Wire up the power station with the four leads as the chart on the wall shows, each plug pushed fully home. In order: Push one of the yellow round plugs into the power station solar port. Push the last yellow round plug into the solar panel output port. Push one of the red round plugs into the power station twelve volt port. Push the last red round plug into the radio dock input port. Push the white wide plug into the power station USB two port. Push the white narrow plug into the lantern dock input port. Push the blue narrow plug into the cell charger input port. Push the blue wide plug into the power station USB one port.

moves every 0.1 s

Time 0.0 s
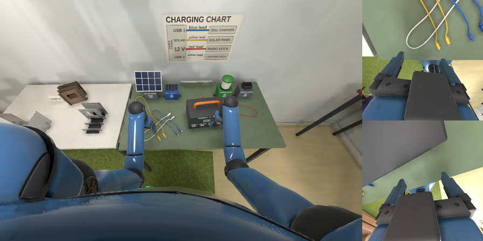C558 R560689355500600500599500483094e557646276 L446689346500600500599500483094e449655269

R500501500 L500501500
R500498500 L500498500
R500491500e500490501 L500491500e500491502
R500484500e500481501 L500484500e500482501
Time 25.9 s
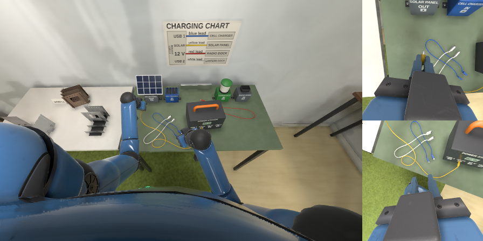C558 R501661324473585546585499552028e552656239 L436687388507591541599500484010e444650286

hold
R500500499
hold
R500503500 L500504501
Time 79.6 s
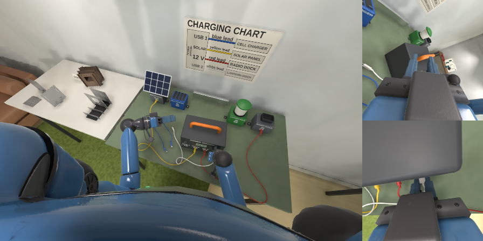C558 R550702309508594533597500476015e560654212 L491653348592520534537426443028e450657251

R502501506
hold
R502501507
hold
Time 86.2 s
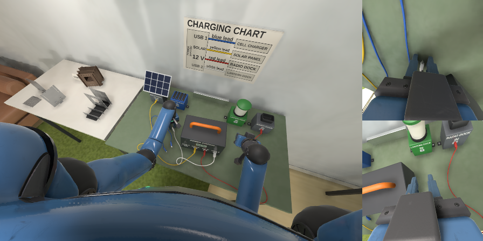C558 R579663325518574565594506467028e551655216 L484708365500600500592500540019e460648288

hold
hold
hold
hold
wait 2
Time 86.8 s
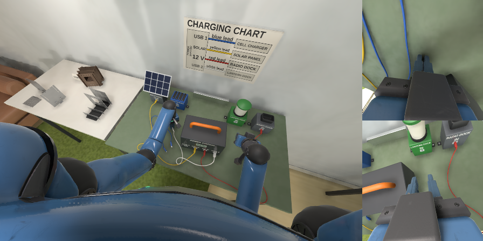C558 R579663325518574565594506467028e551655216 L484708365500600500592500540007e460648288

L500497500
L500493500
L500488500
L500484498500500499500
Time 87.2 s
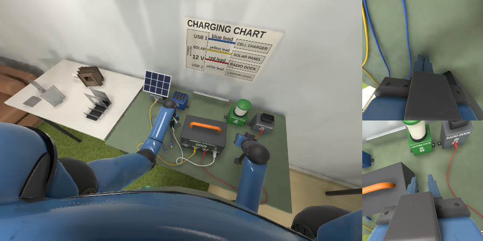C558 R579663325518574565594506467028e551655216 L484704364500600500592500540007e460648288

R502500500499499501500 L500483489500502496500
R503499501499498502500 L499484476500505492500
R504497501499498502500 L498485459500506489500
R504497500498498502500 L497485445499507488500
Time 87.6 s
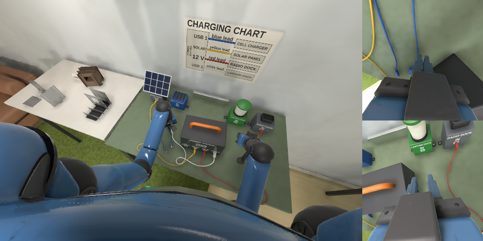C558 R580662325515575564595508469028e551655218 L483696351513599501593488534007e456653277

R505497500498498503500 L497486436499507488500
R505498500498497503500 L498488433499507489500
R505499499499497503500 L500490432499507489500
R506499499499498503500 L502490431499507489500
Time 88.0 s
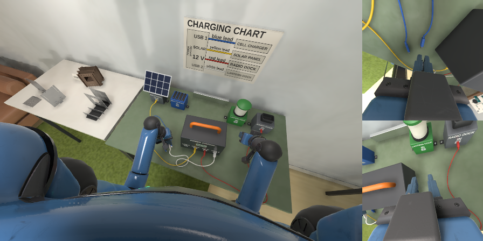C558 R582660325509577563596512473028e551656223 L483690322529596498593472524007e449657252

R506499499499498503500 L507488432499508488500
R505499498499497503500 L514487434499508487500
R506499497500497504500 L529486441499509485500
R506499497500497504500 L545484450499510484500
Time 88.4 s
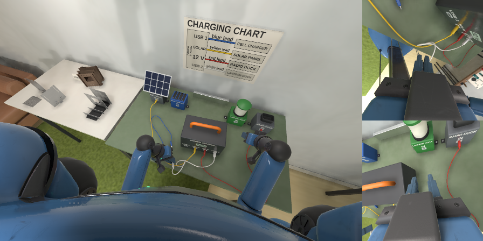C558 R585659325502578563596517477028e552656227 L492683296547588493588454513007e442653227

R506500497500497504500 L556483461499510483500
R507500497500497503500 L562483470499509483500
R507499497501497503500 L566483477499509483500
R506499496501497504500 L568483480500509483500
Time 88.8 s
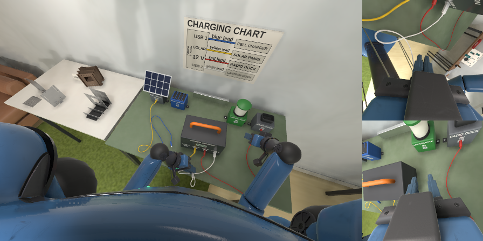C558 R588658323495577564596522482028e552657229 L519676283565575485576435501007e433652229

R506499496500497504500 L568482483500508483500
R506499496501496503500 L568482486500507484500
R506500496501496504500 L568481491501507484500
R507499495501497504500 L567479498502507485500
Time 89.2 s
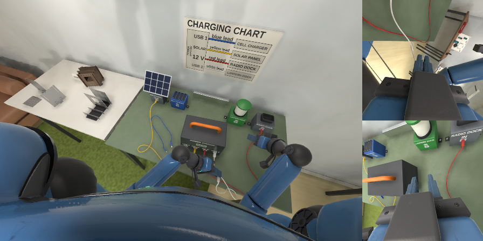C558 R590657321486576564595528487028e554657232 L548667278578558478558419492007e439656244

R507499495501497504500 L560477515504505486500
R506499496501496504500 L551476533506503488500
R505498498501496504500 L537478550507501492500
R504498499501496504500 L525480560509499495500
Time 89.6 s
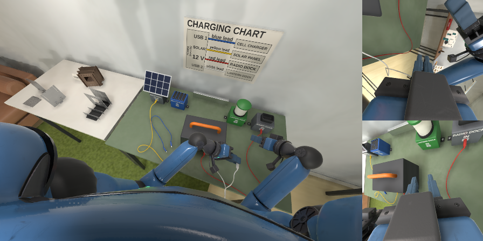C558 R593656319478574564594534493028e556657234 L568657294585548479545413482007e456656257

R502498500501496504500 L519482565510497497500
R499498503501497504500 L518484566510497499500
R494498508502497505500 L518488567510497500500
R489497514502497505500 L517493567511496500500
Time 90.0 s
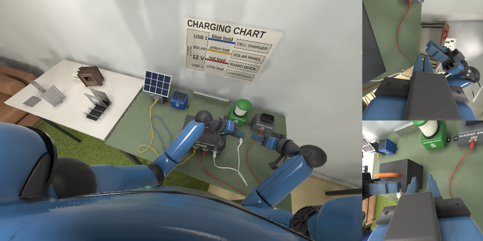C558 R592655321471571564592539498028e559657237 L575651319586549488544415472007e471651273

R483496523503498505500 L516500563510495499500
R478495529503499505500 L514506557509495498500
R479496528503499504500 L510510544507496498500
R484498523502500503500 L507511530505497498500
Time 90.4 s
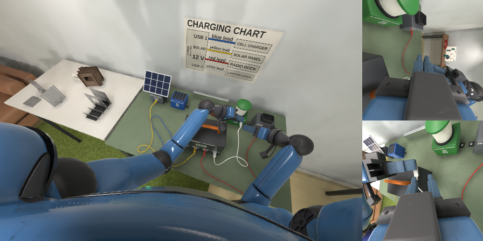C558 R584653332465566566589546502028e561656240 L581652344588548499544418464007e478645285

R491499513501500502500 L504508515503498499500
hold
hold
hold
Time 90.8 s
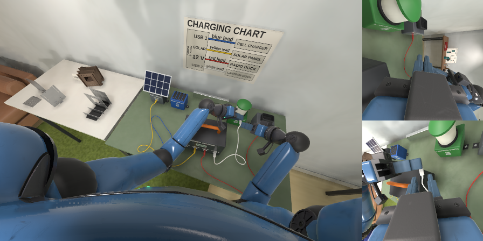C558 R582652335464565567588547502028e561656241 L582654348588547502544419463007e479644287

hold
hold
R497506505
R495510510
